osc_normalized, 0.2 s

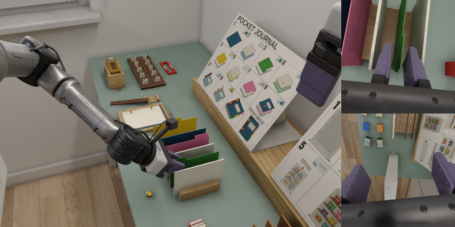R 544 33 543, -2 13 -99, 95 30 2, 94. L 418 329 106, 74 2 -67, 3 -100 0, 21. Base. Camera 229 -244 768, 23 75 -62, 96 -30 0

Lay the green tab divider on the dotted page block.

[0.000, 0.000, 0.000, 0.000, 0.000, 0.000, -1.00, 0.038, 0.001, -0.030, 0.000, 0.000, 0.000, 0.55, 0.000, 0.000, 0.000]
